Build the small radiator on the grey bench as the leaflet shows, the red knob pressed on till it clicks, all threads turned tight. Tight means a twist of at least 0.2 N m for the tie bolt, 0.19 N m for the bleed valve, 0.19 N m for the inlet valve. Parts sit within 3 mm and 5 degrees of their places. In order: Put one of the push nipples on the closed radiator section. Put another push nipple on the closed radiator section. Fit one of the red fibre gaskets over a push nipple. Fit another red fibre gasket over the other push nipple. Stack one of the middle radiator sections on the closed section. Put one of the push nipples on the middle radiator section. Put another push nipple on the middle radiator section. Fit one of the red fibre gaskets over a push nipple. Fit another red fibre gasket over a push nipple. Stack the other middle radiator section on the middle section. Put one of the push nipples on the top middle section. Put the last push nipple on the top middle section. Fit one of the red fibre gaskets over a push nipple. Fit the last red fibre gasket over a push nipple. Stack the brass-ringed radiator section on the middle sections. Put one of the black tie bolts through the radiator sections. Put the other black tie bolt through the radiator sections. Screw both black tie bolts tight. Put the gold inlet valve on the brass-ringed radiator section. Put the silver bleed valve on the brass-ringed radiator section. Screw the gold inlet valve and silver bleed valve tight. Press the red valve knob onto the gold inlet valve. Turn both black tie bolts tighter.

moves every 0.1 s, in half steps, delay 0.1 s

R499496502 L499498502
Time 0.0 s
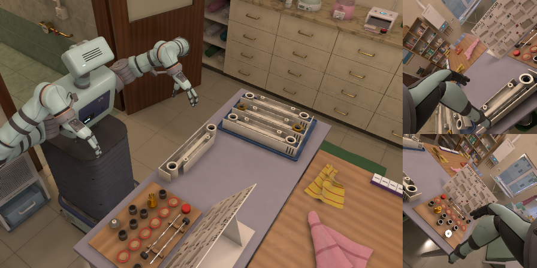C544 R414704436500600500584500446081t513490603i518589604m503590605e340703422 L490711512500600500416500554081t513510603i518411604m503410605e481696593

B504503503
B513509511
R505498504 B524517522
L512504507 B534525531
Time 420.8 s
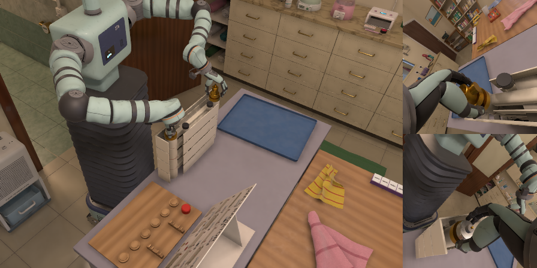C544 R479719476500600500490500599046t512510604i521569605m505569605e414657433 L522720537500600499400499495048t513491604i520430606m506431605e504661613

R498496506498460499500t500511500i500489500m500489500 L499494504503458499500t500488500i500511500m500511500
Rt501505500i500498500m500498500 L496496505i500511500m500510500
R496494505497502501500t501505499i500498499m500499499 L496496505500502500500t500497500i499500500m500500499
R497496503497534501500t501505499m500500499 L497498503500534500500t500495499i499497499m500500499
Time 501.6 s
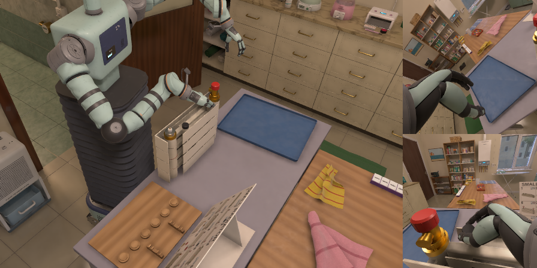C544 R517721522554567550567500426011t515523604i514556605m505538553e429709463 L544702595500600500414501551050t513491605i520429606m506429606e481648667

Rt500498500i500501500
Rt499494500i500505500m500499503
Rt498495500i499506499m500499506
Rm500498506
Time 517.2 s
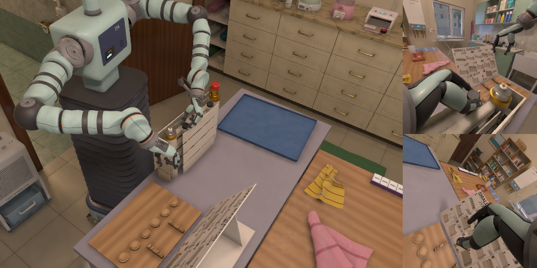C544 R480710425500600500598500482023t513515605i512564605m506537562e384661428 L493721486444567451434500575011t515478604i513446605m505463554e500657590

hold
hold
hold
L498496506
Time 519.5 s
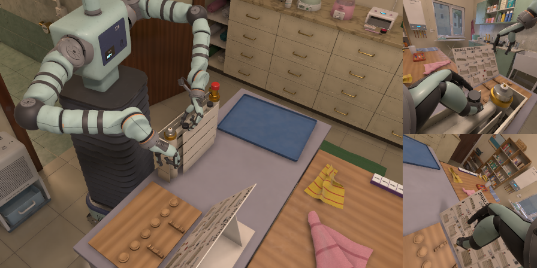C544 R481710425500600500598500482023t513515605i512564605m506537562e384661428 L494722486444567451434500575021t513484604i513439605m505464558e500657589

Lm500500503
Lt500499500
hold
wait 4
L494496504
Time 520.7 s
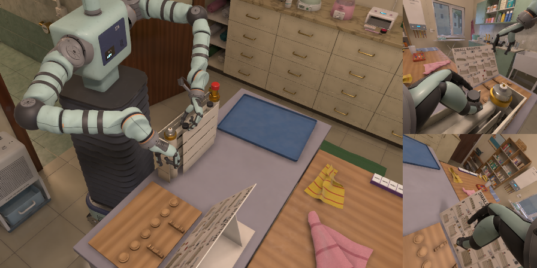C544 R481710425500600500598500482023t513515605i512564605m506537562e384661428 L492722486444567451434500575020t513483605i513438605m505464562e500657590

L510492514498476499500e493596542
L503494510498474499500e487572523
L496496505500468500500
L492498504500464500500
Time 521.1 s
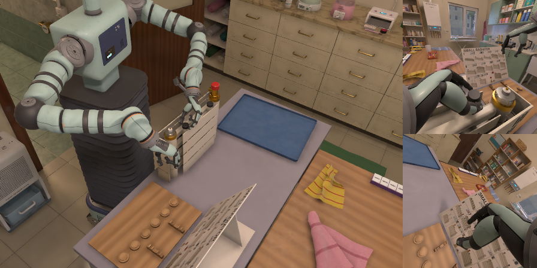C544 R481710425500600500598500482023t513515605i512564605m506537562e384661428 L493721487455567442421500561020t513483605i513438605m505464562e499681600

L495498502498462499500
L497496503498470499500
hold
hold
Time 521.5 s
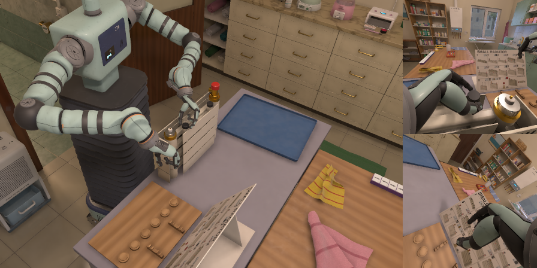C544 R481710425500600500598500482023t513515605i512564605m506537562e384661428 L493721487470567432409500541020t513483605i513438605m505464562e494694600

hold
Lt500495500i500504500
hold
Lt500495500i500504500
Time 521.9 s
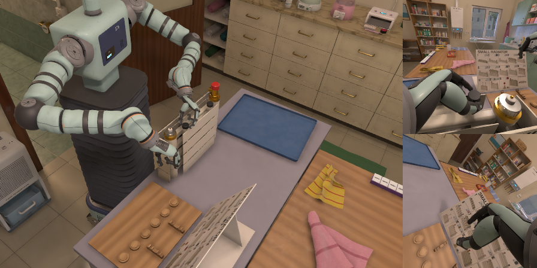C544 R481710425500600500598500482023t513515605i512564605m506537562e384661428 L493721487470567432409500541017t513481605i513440605m505464562e494694600

Lt500495500i500504500
Lt500501500i500502500
L499498504500498500500t501490498i501510498m500500499
Lt502480493i503519493m500500498
Lt503472489i504526489m500500497
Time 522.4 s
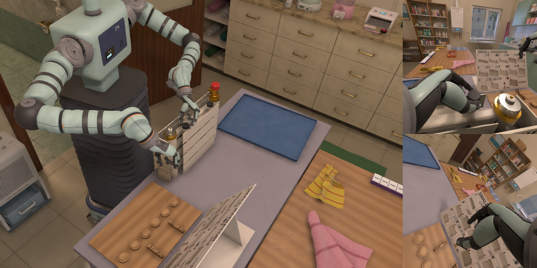C544 R481710425500600500598500482023t513515605i512564605m506537562e384661428 L493721487470567432408500540013t513479605i513442605m505464562e494694600

L499498502500510500500m500500497
L500496500500526500500t502473489i503526489m500500497
L502496501500534500500m500500497
L502496501500538500500i501526489
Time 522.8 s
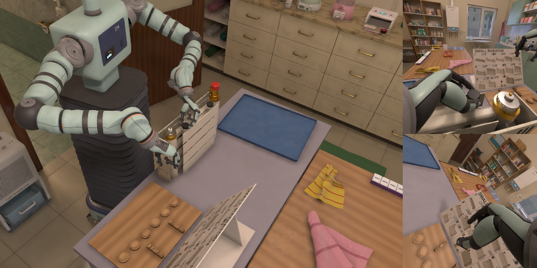C544 R481710425500600500598500482023t513515605i512564605m506537562e384661428 L493721487464567435412500548010t514476604i516444605m505464558e496691601

L501496503500538500500m500500497e524416487
L499496504500536500500
L504496506500528500500e512406468
L508494507498514499500t502476490m500499498
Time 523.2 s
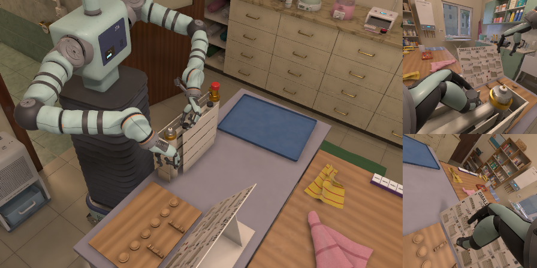C544 R481710425500600500598500482023t513515605i512564605m506537562e384661428 L492721486447567448430500571009t514475604i513444605m505464555e500674598

hold
hold
Lt500473489m500499499
hold
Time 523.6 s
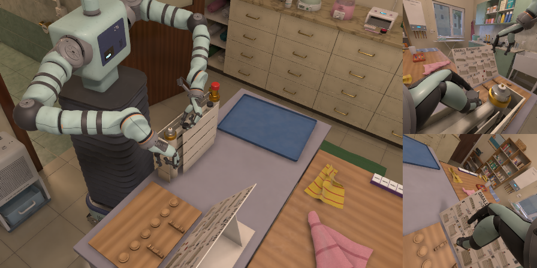C544 R480710425500600500598500482023t513515605i512564605m506537562e384661428 L493721486444567451434501575010t515476604i513445605m505463553e501668595

hold
L499496504500500500500
hold
L500496506
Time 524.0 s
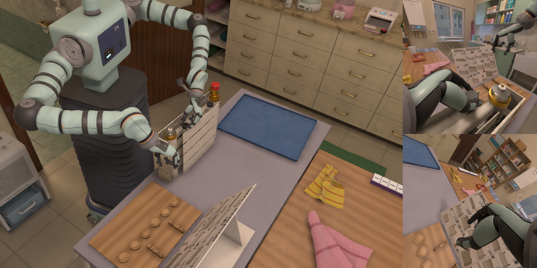C544 R481710425500600500598500482023t513515605i512564605m506537562e385661428 L493721486444567451434501575010t515477604i513446604m505462553e501668595

hold
hold
L499496504
hold
hold
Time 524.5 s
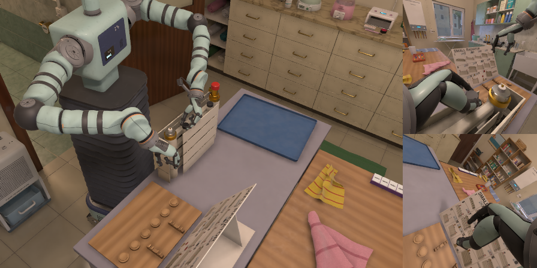C544 R481710425500600500598500482023t513515605i512564605m506537562e384661428 L493721486444567451434501575010t515477604i513446604m505462553e501668595

L499498504t499473489
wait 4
Lt499480493i503517494
Lt500494499i501505499
Lt500501500i500499500
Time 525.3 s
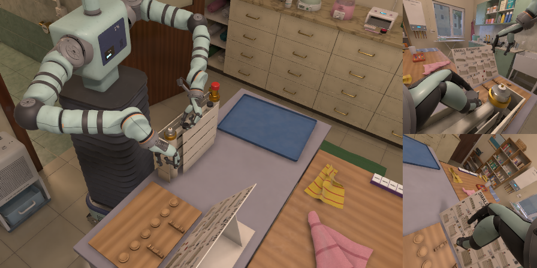C544 R481710425500600500598500482023t513515605i512564605m506537562e384661428 L493721486444567450434501575011t514477604i513446605m505462553e501669595

Lt500501500i500499500
L497496503t500502500i500498500
Li500498500
Lt499505499i500495500m500501502
Lt498504499m500501505
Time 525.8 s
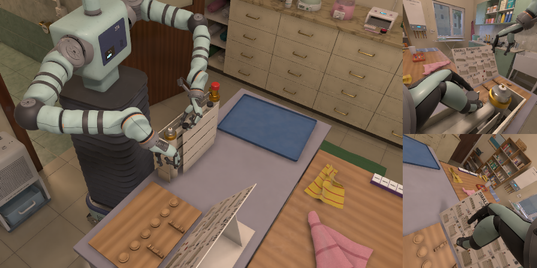C544 R481710425500600500598500482023t513515605i512564605m506537562e384661428 L493721485444567451434501575015t515480605i513444605m505462553e501668594

Lt498503500m500502506
L497498503m500501506
Lt499500500i500499500m500500505
Li500499501
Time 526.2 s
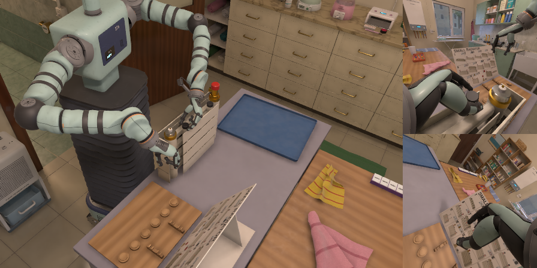C544 R481710425500600500598500482023t513515605i512564605m506537562e384661428 L493721485444567451434501575020t513484604i513440605m505464558e501668594

Lm500499502
hold
Lm500500501
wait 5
L494498511502486501500
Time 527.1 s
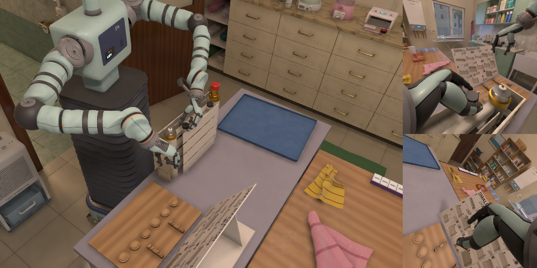C544 R481710425500600500598500482023t513515605i512564605m506537562e384661428 L493721485444567451434500575020t513483604i513438606m506463562e501668594

L496496516502472501500
L502494513498464499500
L498496510498462499500
L496496505498462499500
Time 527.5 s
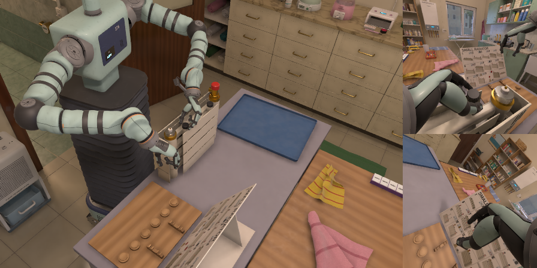C544 R481710425500600500598500482023t513515605i512564605m506537562e384661428 L493721487454567442422500563020t513483604i513438606m506463562e499681601

L495496502500462500500
L496498501500474500500
L497498501
hold
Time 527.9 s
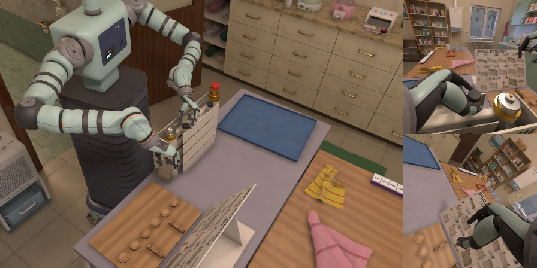C544 R481710425500600500598500482023t513515605i512564605m506537562e384661428 L493721487470567432409500541020t513483604i513438606m506463562e494694600

Lt500499500i500503499
Lt500496500i500506499
Li500506500
Lt500496500
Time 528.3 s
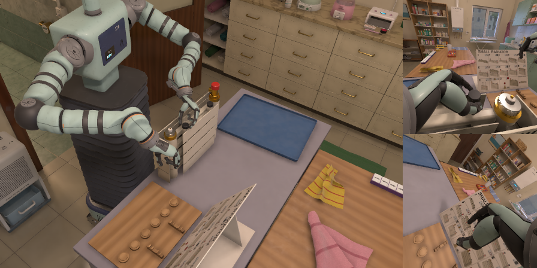C544 R481710425500600500598500482023t513515605i512564605m506537562e384661428 L493721487470567432408500540018t513483604i513441605m506463562e494694600

Lt500496500i500498500
hold
Lt500499500i500505499
Lt501489497i502516496m500500498
Lt502479493i504526492m500500497
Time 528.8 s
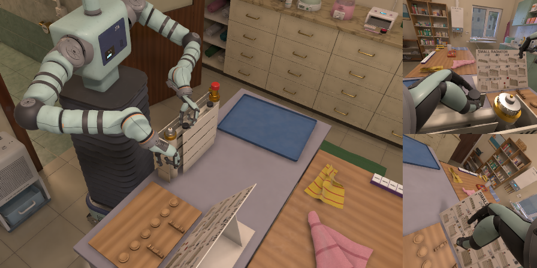C544 R481710425500600500598500482023t513515605i512564605m506537562e384661428 L493721487470567432408500540014t513478604i513442605m506463562e494694600

Lt503474490i505529488
Lm500500497
L497496501500514500500t502474490m500500497
L499498502500530500500
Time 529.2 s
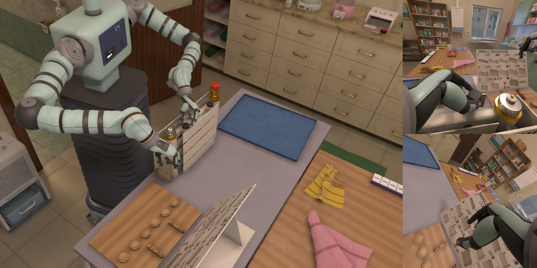C544 R481710425500600500598500482023t513515605i512564605m506537562e384661428 L493721487469567433409500542011t513477604i513444605m506463559e494694600

L499498502500536500500m500500497
L497498501500538500500
L496498499500538500500
L492498499499536502500m500500498
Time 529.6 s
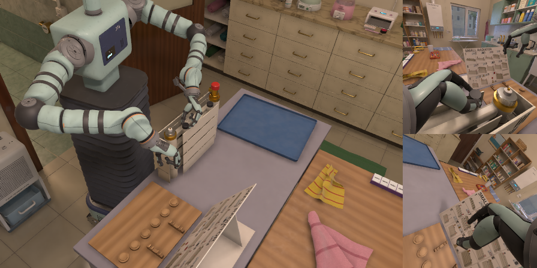C544 R481710425500600500598500482023t513515605i512564605m506537562e384661428 L494721487452567443424500564011t515477604i512444605m506463555e499683601

L496496501500526500500
L499494502
Lt499475490m500499499
hold
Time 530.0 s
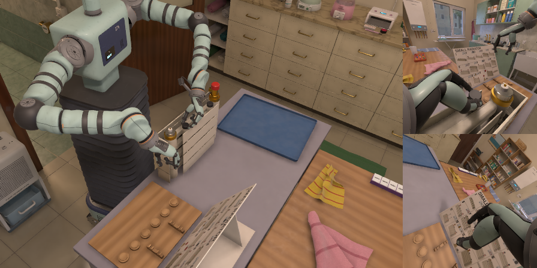C544 R481710425500600500598500482023t513515605i512564605m506537562e384661428 L494721487445567451434500575011t516478604i513445605m506463554e501667595

Lt498473489i505526489m500499499
hold
hold
Lt498478492i504521492
Lt499491498i501508498
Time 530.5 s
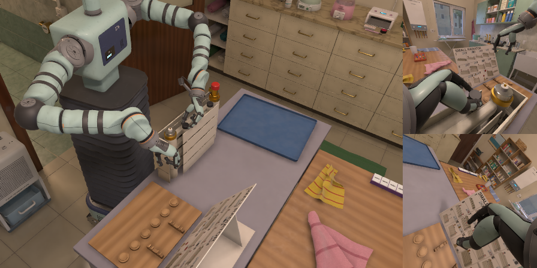C544 R481710425500600500598500482023t513515605i512564605m506537562e384661428 L494721487445567451434500575012t515478604i513445605m506462553e501667595

Lt500501500i500499500
Lt500501500
Lt500501500i500498500
Lt500502500i500499500
Lt500505500i500496500m500500501
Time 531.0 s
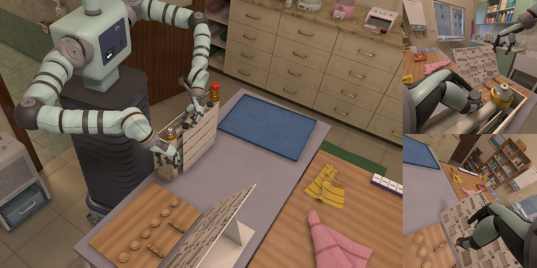C544 R481710425500600500598500482023t513515605i512564605m506537562e384661428 L494721487445567451434500575016t515480605i512442605m506462553e501667595

Lt499504500i501495500m500501504
Lt498502500m500500505
Li500499500m500500505
Lt498499500m500500505
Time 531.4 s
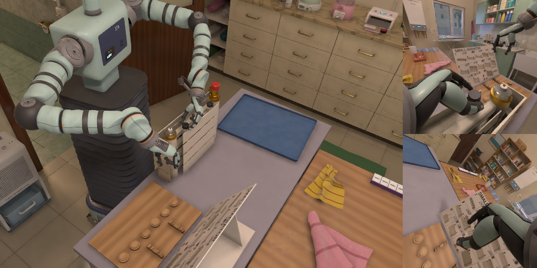C544 R481710425500600500598500482023t513515605i512564605m506537562e384661428 L494721487445567451434500575021t514484605i513438605m506463557e501666595

Lm500501504
Lm500501503
hold
hold
Lm500500501
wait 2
L492498504500490500500
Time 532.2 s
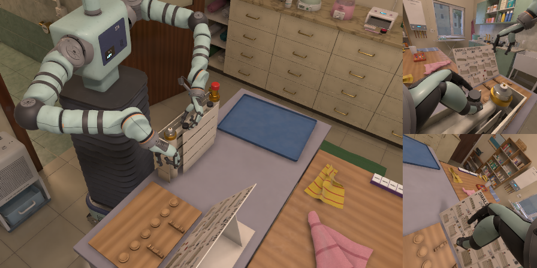C544 R481710425500600500598500482023t513515605i512564605m506537562e384661428 L494721487445567451434500575020t513483605i512438605m506464562e501667595

L490498503500478500500
L495496502498470499500
L498496506498464499500
L498496506500462500500e479568505
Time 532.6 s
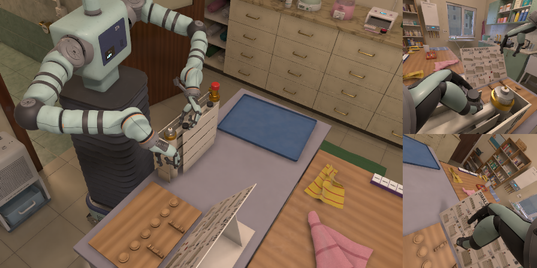C544 R481710425500600500598500482023t513515605i512564605m506537562e384661428 L493721487454567442422500562020t513483605i512438605m506464562e500679600

L497496503500462500500
L495498502498468499500
L497498503498484499500
hold
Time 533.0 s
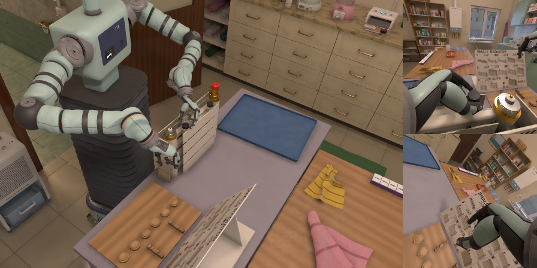C544 R481710425500600500598500482023t513515605i512564605m506537562e384661428 L493721487470567432409500541020t513483605i512438605m506464562e495692600

hold
Lt500495500i500504500
Lt500494500i500505500
hold
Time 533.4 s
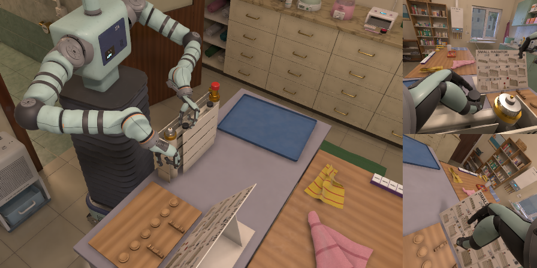C544 R481710425500600500598500482023t513515605i512564605m506537562e384661428 L493721487470567432409500541017t513481605i512440605m506464562e495693600

Li500505500
Lt500496499i501503499
Lt501486496i502514496m500500498
Lt502476491i504523491m500500497
Lt503472489i504526489
L499496504500504500500m500500497
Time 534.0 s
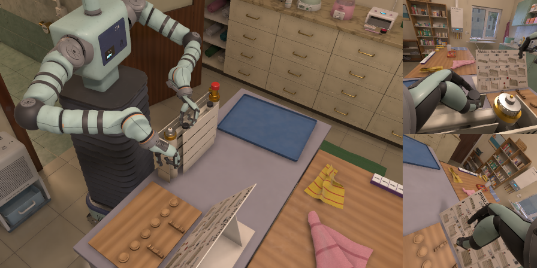C544 R481710425500600500598500482023t513515605i512564605m506537562e384661428 L493721487470567432409500541011t513477604i513444605m506464561e495693600

L499496502500520500500i504526489m500500497
L502496501500534500500
L502496501500538500500m500500497e525430496
L501498503500538500500
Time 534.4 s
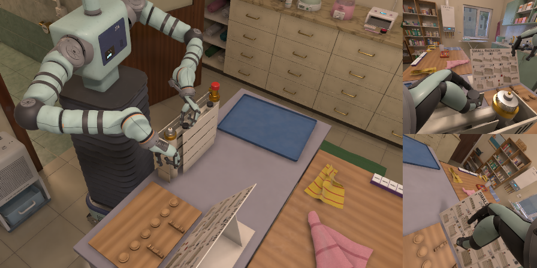C544 R481710425500600500598500482023t513515605i512564605m506537562e384661428 L493721487461567437415500553011t514476604i512444605m506464557e497687601

L499498504499536502500
L492498504501532503500m500500498
L502494505500518500500e499384444
Lt500477490i505527489m500499498
